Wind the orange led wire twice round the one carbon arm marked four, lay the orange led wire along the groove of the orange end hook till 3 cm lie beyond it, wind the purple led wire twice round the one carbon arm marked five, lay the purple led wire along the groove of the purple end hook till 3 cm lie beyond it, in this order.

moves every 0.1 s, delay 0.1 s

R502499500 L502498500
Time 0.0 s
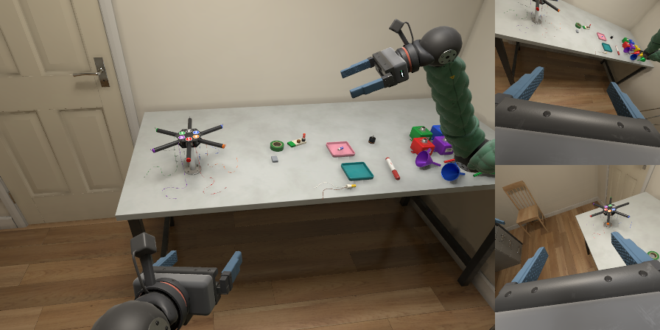C537 R564578442410544505504498600110e693648465 L484615337525544586596478483110e515652189

R501499500
R497500500500499500500
R491503501499497499500e495498502
R484506502499495498500e494495504 L501499500
R477509503499494498500e491493506
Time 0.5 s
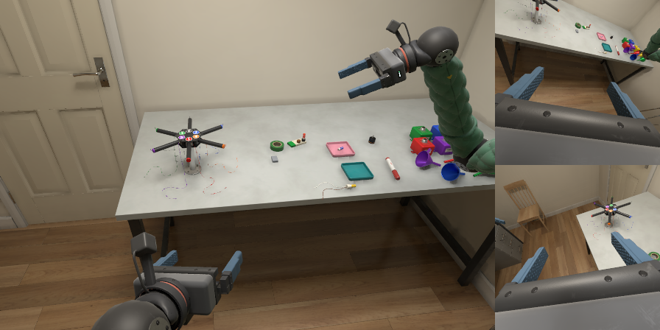C537 R562579442411545503502498600110e691647465 L484615337525544586596478483110e515652189

R470512504498493498500e488491507
R466516505498491497500e487489508
R461520507498490497500e485486509
R459524508497491497500e484485510
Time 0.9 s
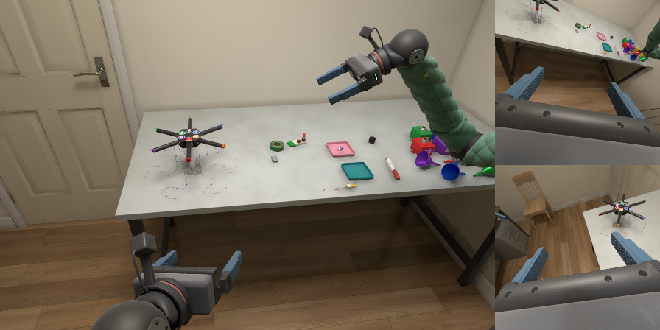C537 R549585443413549492491501600110e687643468 L484615337525544586596478483110e515652189

R455529511497491497500e483482511
R454533514497492497500e482480511
R455538518497494496500e482479511
R458542523497495496500e482478511
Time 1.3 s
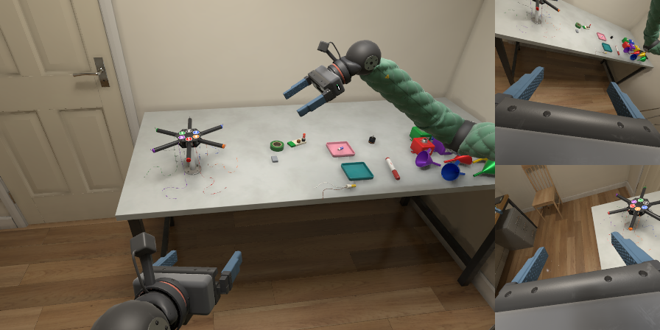C537 R529597448418552478478506597110e681635473 L484615337525544586596478483110e515652189

R461543528498496497500e483477510
R464546534499498498500e484475510
R470546538500500498500e485476509
R476546544501502498500e485476509
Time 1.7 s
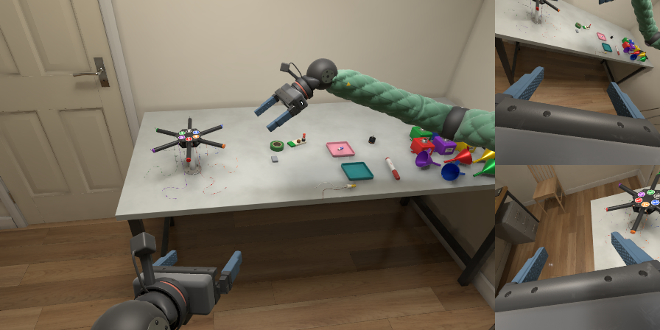C537 R509619462422556472473511596110e673622479 L484615337525544586596478483110e515652189

R482543548502504498500e486477508
R487542553503505498500e487477507
R493536552504505498500e488480505
R498532553505506499500e489480505
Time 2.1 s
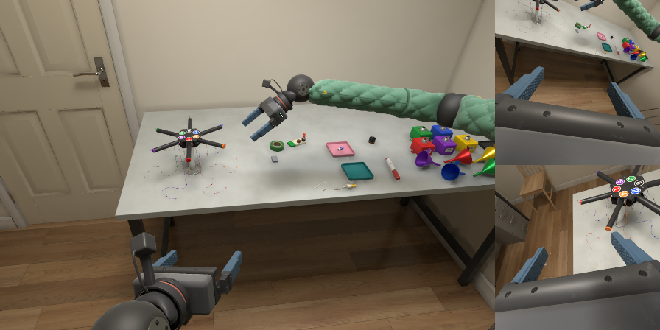C537 R501639482423559477478509597110e670612482 L484615337525544586596478483110e515652189

R502526548505506499500e490483504
R504520545505506499500e490486503
R505515538504505499500e490489502
R505510530503504500500e491492501
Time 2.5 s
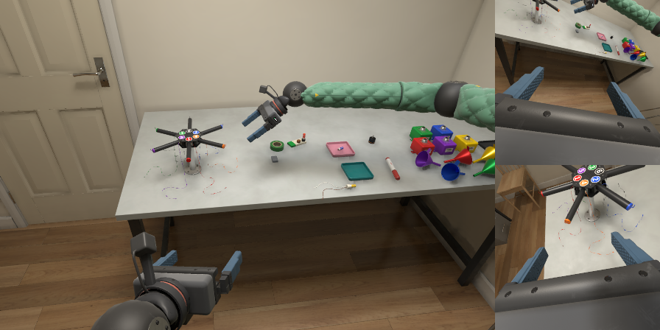C537 R501650503422562487486503599110e668604484 L484615337525544586596478483110e515652189

R505506520503502500500e493496500
R504502511
R502501503
R501499500500501500500
